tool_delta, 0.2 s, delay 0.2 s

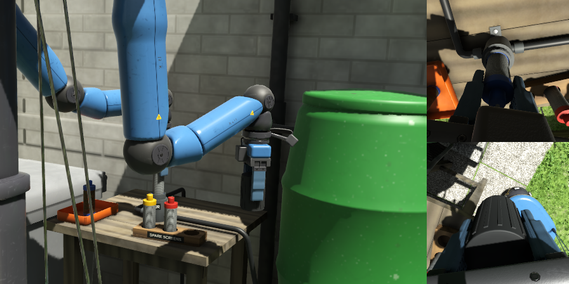R 110 308 1187, 0 100 0, 21 0 -98, 59. L -155 339 1521, 0 100 1, 71 0 -70, 36. Base. Camera 1297, 1 16 99, 100 -4 0

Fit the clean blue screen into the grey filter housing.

R500500500500500500490 L500500537500500500464 B500500500
